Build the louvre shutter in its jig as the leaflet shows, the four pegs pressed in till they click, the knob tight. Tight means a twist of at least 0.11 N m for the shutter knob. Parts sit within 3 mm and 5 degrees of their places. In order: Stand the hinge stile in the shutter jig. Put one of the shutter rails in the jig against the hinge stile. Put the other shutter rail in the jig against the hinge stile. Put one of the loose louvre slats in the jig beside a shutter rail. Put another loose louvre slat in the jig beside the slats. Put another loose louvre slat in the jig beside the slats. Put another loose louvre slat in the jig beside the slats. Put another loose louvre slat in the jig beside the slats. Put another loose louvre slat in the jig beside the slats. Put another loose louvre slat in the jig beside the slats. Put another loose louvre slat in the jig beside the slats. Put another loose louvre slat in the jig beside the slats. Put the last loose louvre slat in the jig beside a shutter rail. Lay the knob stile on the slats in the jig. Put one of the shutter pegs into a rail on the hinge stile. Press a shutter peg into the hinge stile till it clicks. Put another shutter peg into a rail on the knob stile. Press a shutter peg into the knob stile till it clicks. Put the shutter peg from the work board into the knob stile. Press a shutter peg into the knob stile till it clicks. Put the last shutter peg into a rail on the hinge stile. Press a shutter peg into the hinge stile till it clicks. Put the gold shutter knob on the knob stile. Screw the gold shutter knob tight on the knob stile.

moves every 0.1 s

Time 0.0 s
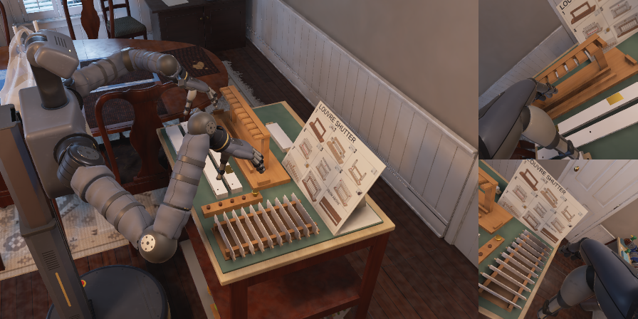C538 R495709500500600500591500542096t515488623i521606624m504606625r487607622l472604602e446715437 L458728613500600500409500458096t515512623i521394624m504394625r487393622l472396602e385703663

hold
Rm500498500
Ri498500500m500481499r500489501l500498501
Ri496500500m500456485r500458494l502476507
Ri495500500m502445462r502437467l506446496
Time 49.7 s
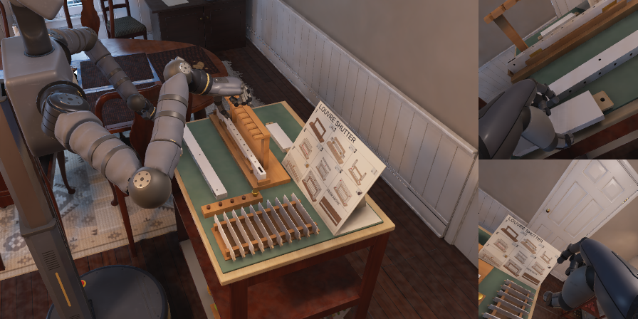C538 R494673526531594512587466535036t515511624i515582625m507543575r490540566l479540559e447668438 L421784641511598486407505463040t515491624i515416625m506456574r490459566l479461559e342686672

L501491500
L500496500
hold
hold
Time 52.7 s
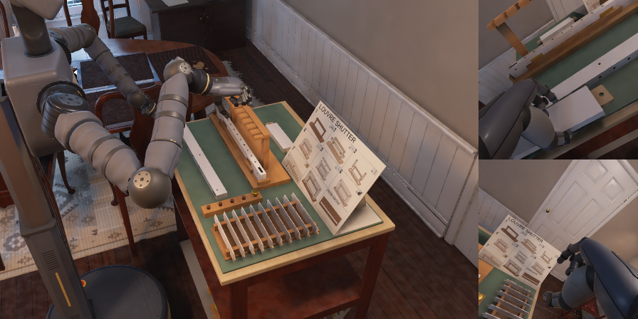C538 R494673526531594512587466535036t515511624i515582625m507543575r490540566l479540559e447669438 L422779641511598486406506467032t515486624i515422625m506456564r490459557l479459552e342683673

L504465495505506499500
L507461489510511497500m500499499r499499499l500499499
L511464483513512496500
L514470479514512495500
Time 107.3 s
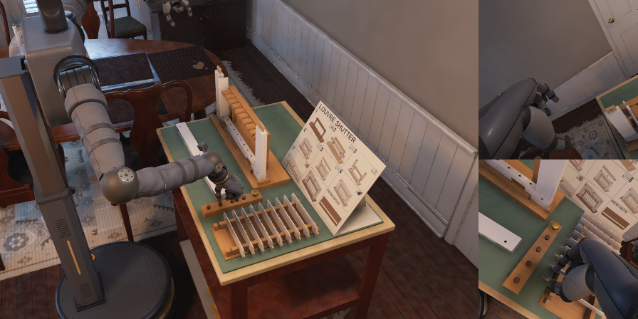C538 R482766528472596508587522544005t515532624i516562626m506544574r490540566l478539559e421687461 L436672691531594515416535458043t515493624i515414625m506457574r490460566l478461559e333656714

R513520459515507494500
R511517468513507492500
R507513480510506493500
R503508490507504495500
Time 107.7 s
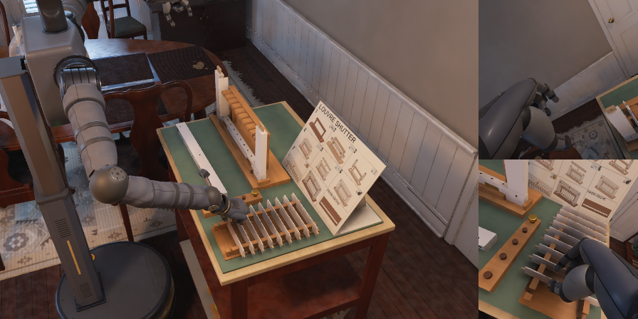C538 R487774515482594528592506538005t515532624i516562626m506544574r490540566l478539559e416685458 L436672690531594515416535458043t515493624i515414625m506457574r490460566l478461559e333656714

hold
hold
hold
hold
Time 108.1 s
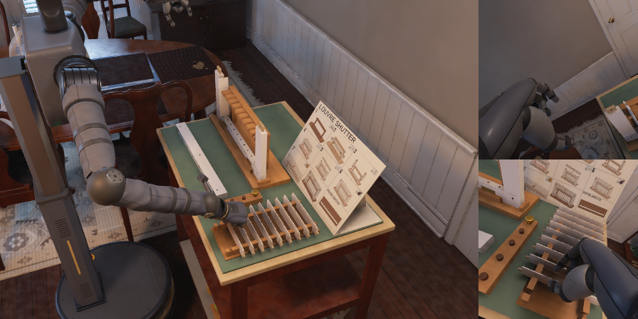C538 R488774515485594531593503537005t515532624i516562626m506544574r490540566l478539559e415686457 L436672691531594515416535457043t515493624i515414625m506457574r490460566l478461559e333656714

R500508500
R499515500
R499516501500500499500
R500514500
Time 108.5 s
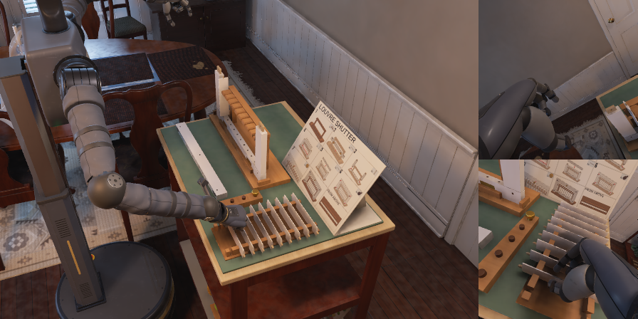C538 R487779515485594531593503537005t515532624i516562626m506544574r490540566l478539559e414690459 L436672691531594515416535458043t515493624i515414625m506457574r490460566l478461559e333656714

R500511500
R500507500
R500503501
R500501500
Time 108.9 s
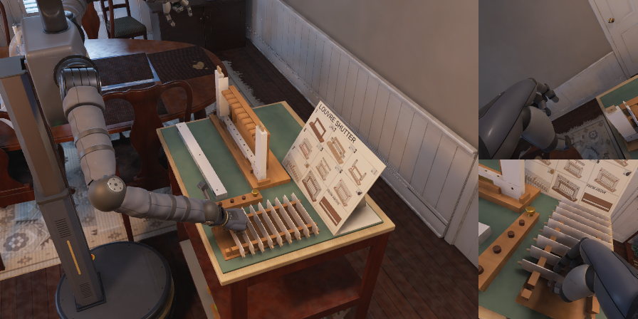C538 R487783515485594531593502537005t515532624i516562626m506544574r490540566l478539559e413694460 L436672691531594515416535458043t515493624i515414625m506457574r490460566l478461559e333656714

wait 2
Rt500503500i501495500
Rt500504500
Rt500504500i501494500
Rt500504500i500494500
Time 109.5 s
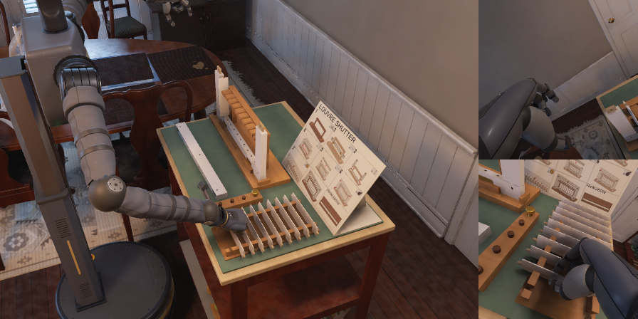C538 R488783515485594531593502537000t515535624i517557626m506544574r490540566l478539559e413694460 L436672691531594515416535458043t515493624i515414625m506457574r490460566l478461559e333656714

Rt500504500i500494500
Rt499500500i500496499
Rt500505498i501493497m500500499r500500499
Rt501511496i502488495m500500497r500500497l501500498
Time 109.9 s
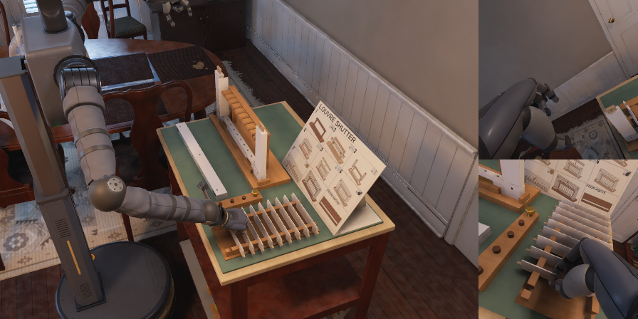C538 R488783515485594531593502537000t515536625i516555626m506544574r490540566l478539559e413694460 L436672691531594515416535457043t515493624i515414625m506457574r490460566l478461559e333656714

Rt502515495i503486494
Rm500500497r500500497l501501497
Rt501514495i502486494m500500497r500500497
R500496500m500500497l501500498
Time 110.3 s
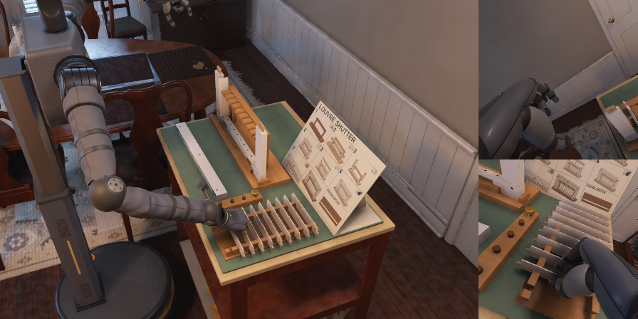C538 R488783515485594531593502537000t516538624i517554626m506544570r490540562l479540556e413694460 L436672691531594515416535458043t515493624i515414625m506457574r490460566l478461559e333656714

R500492500m500500497r500500497l500500498
R500488500
R500484500m500500497r500501497l500500498
R500478500
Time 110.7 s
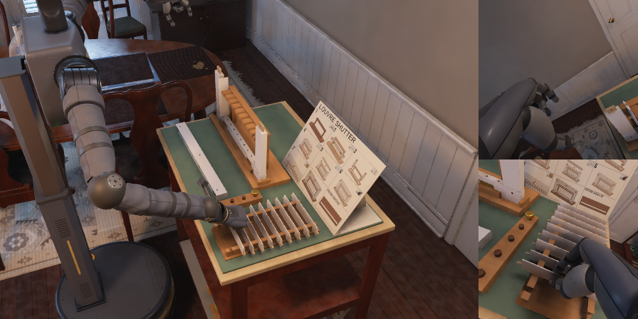C538 R488778515486594531593502537000t515538624i516554625m506544567r490541559l479540554e414689458 L436672691531594515416535458043t515493624i515414625m506457574r490460566l478461559e333656714

R499476502499499501500m500500497r500501498l500501498
R498483508496494505500
R496491517492489507500m500501498r499501498
R493493531490487505500
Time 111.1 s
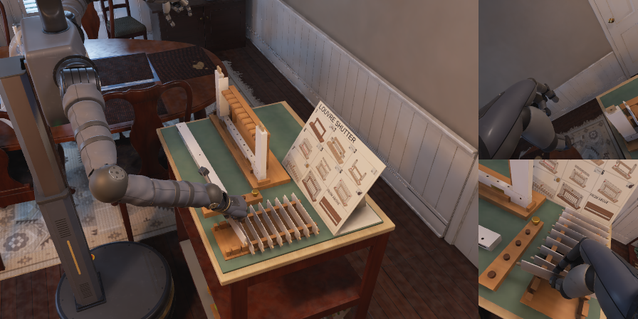C538 R486771518478595523589510544000t515538624i516554625m506544564r490542557l479541552e418684458 L436672690531594516416535458043t515493624i515414625m506457574r490460566l478461559e333656714

R489491542489486501500m500501498r499501499l500501499
R486488549489486497500
R485487553489487493500
R485487554490488491500
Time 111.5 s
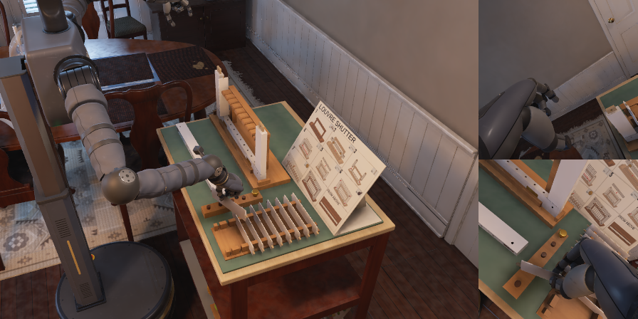C538 R481766537479598503579516559000t515538624i516554625m506545563r490542556l478542551e422691463 L436672691531594516416535458043t515493624i515414625m506457574r490460566l478461559e333656714

R486487553491489489500
R488487553490490488500
R489487553490490487500
R489488552490490487500
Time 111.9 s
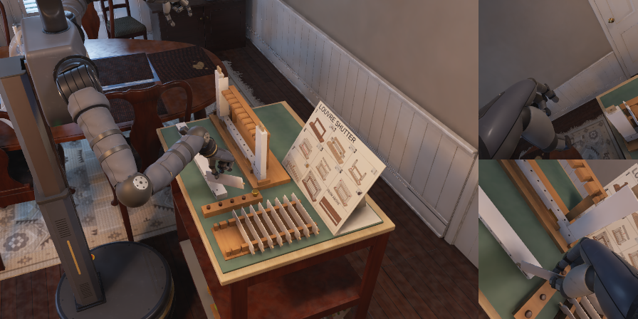C538 R475761559497599487572511569000t515538624i516554625m506545562r490542556l478542551e426705476 L436672690531594516416535457043t515493624i515414625m506457574r490460566l478461559e333656714

R488489550490491487500
R489489548491491486500
R490490546491491486500
R491492545491491486500
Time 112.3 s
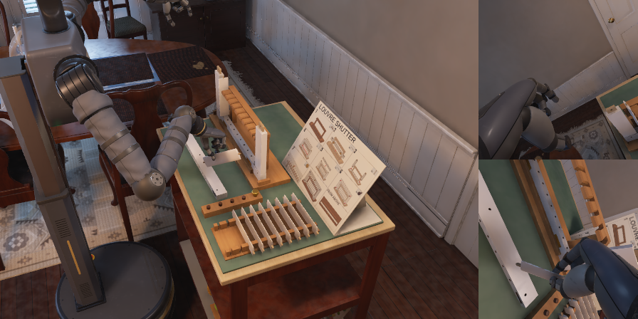C538 R471756580520595474564508577000t515538624i516554625m506545562r490542556l478542551e431717495 L436672691531594516416535457043t515493624i515414625m506457574r490460566l478461559e333656714

R492493544491490486500
R492494542491490486500e510509543
R492494541492490486500e509506541
R493495539493490485500e506504538
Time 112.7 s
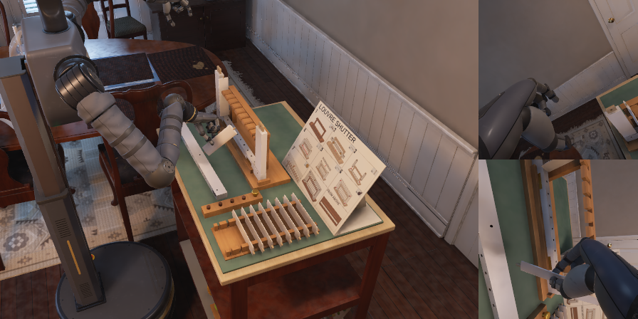C538 R469753598543584467553506584000t515538624i516554625m506545562r490542556l478542551e435722514 L436672691531594516416535457043t515493624i515414625m506457574r490460566l478461559e333656714

R494497538493490485500
R494498537494490486500
R494498536494489486500
R495499535495488486500
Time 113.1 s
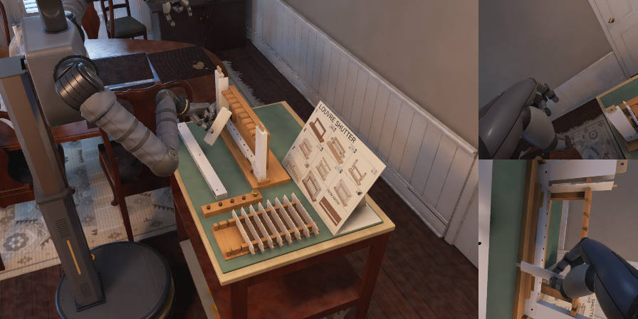C538 R467751615565569468541504591000t515538624i516554625m506545562r490542556l478542551e436723529 L436672691531594516416535457043t515493624i515414625m506457574r490460566l478461559e333656714

R495500533496488486500
R496500532497488486500e503496521
R496501531497487486500
R497502530498487487500
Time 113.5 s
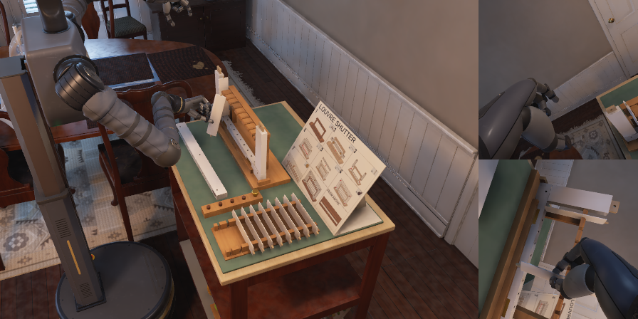C538 R466750629583551478524502597000t515538624i516554625m506545562r490542556l478542551e437721538 L436672691531594516416535457043t515493624i515414625m506457574r490460566l478461559e333656714

R498503529498486487500
R499503528499486487500
R499504527500485488500
R500505526501485489500
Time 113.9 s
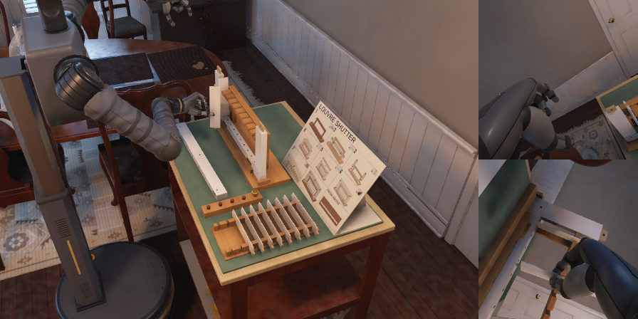C538 R465751641593536493507501600000t515538624i516554625m506545562r490542556l478542551e437720544 L436672691531594515416535457043t515493624i515414625m506457574r490460566l478461559e333656714

R502505525502484489500e506493507
R503506524503484489500e507492507
R505507522503484490500
R507508521503484490500
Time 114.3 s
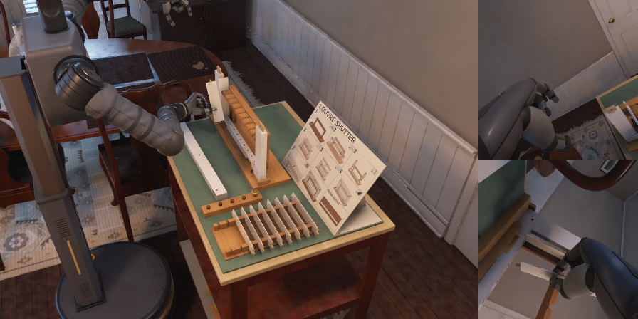C538 R466753654597517519481499598000t515538624i516554625m506545562r490542556l478542551e439717547 L436672691531594515416535457043t515493624i515414625m506457574r490460566l478461559e333656714

R509508520504485490500
R510508515503487492500
R510508509502490494500
R507504504
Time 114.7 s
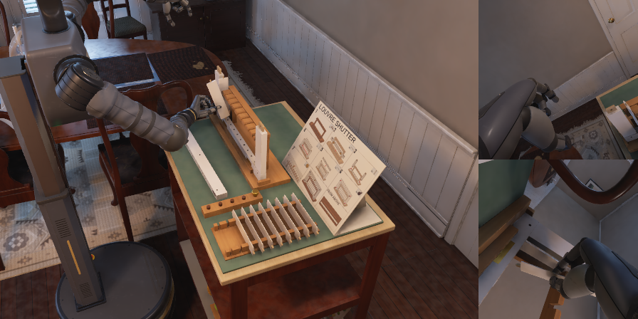C538 R470756662593504537463498593000t515538624i516554625m506545562r490542556l478542551e440716550 L436672691531594515416535457043t515493624i515414625m506457574r490460566l478461559e333656714

hold
R500499500
hold
hold
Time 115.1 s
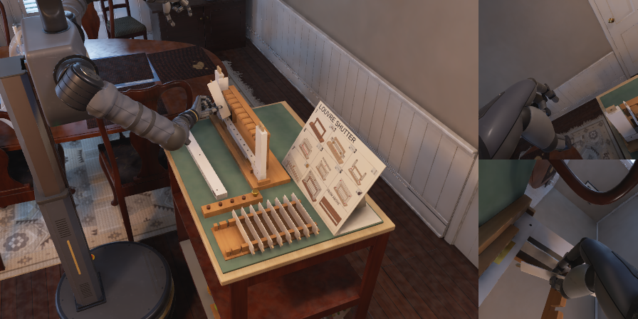C538 R471756662592503538462498592000t515538624i516554625m506545562r490542556l478542551e440715551 L436672691531594515416535458043t515493624i515414625m506457574r490460566l478461559e333656714

hold
R502501500502499502500
R503502501504499504500
R502502501503499503500
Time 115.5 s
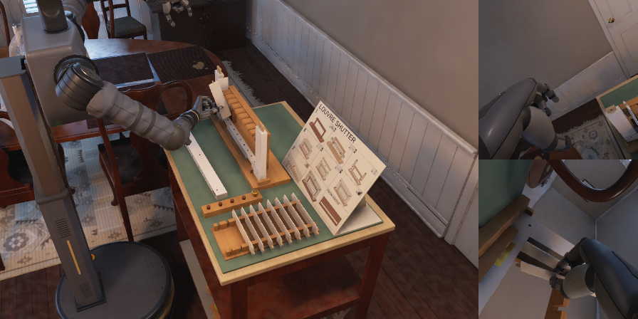C538 R471757663592505539461494592000t515538624i516554625m506545562r490542556l478542551e440715551 L436672691531594515416535458043t515493624i515414625m506457574r490460566l478461559e333656714

hold
hold
hold
R501500499500501501500
R501501498
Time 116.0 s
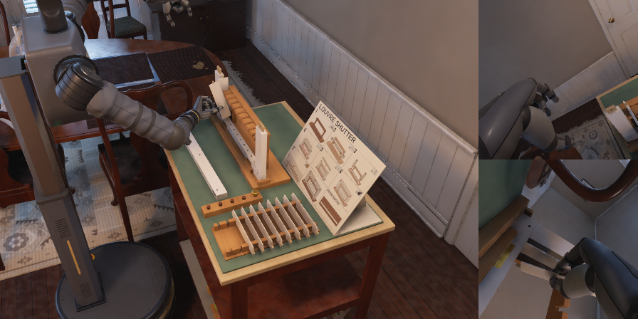C538 R472757663592506539461493592000t515538624i516554625m506545562r490542556l478542551e440715551 L436672691531594515416535457043t515493624i515414625m506457574r490460566l478461559e333656714

R500503499500500501500
R501504500499500502500
R503503501498500504500
R504501501498500505500
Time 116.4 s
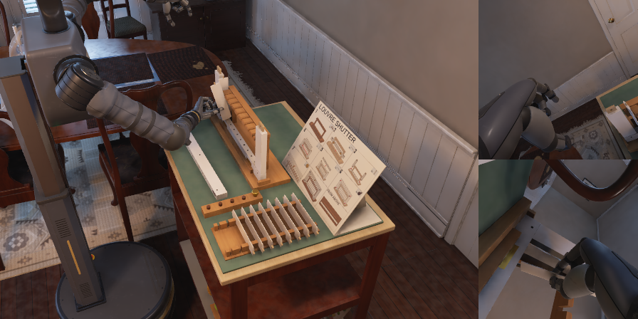C538 R472759663592510539462493592000t515538624i516554625m506545562r490542556l478542551e440715551 L436672691531594515416535457043t515493624i515414625m506457574r490460566l478461559e333656714

R503500501498500504500
hold
hold
hold
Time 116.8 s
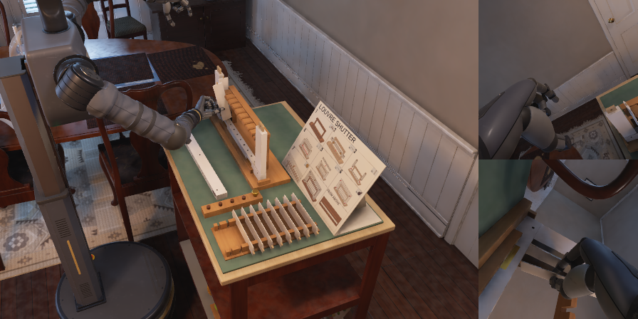C538 R473759663591514539462493592000t515538624i516554625m506545562r490542556l478542551e440715551 L436672691531594515416535457043t515493624i515414625m506457574r490460566l478461559e333656714

R503499501498500505500
R506498502496500509500
R507498503495500511500
R507499502495500510500
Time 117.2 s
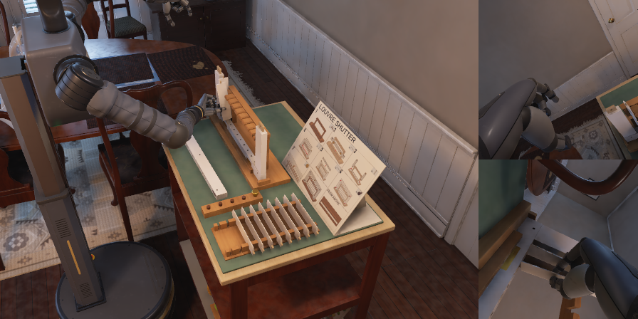C538 R474759664590523538462494592000t515538624i516554625m506545562r490542556l478542551e442713551 L436672691531594515416535457043t515493624i515414625m506457574r490460566l478461559e333656714

R506500502497500508500t503513496r500501500
R504501501498500506500
hold
hold
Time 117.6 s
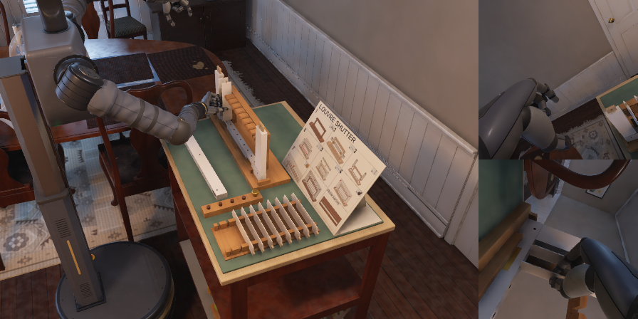C538 R477759664587534537463494593000t515538624i516554625m506545562r490543556l478542551e444710551 L436672691531594515416535457043t515493624i515414625m506457574r490460566l478461559e333656714

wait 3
Rt501507498i501493498
Rt501500500i500499500
Rt500498500i500501500
R500500500t500497500i500502500
Rt500496500i499503499
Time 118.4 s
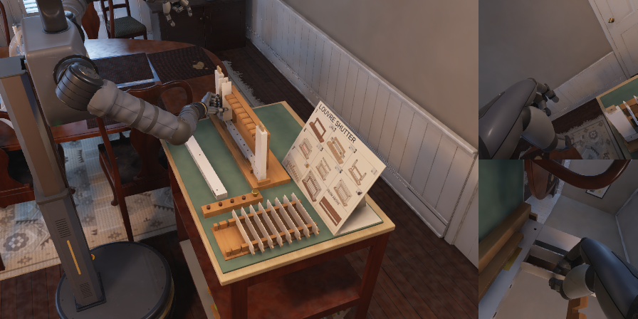C538 R477760664587534537463494593001t515535624i516557626m506545562r490543556l478542551e444710551 L436672691531594515416535457043t515493624i515414625m506457574r490460566l478461559e333656714

Rt500496500i499506499m500500502r500499502l500499501
Ri499505500m500497504r500500504l500500503
Rm500499505r500498506l500499503
R498499499i500501500m500498505r500499503l501497504
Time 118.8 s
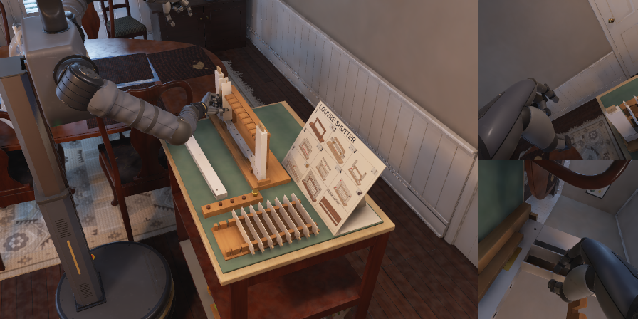C538 R476760664587534537463494593005t515532624i515562626m506543567r490542561l478541554e444710551 L436672691531594515416535458043t515493624i515414625m506457574r490460566l478461559e333656714

R494498498m500500507r500500502l501498505
R488499495m500500505r500498503e503499495
R481499492m500501504
R478496488499504501500r500499503l500500502
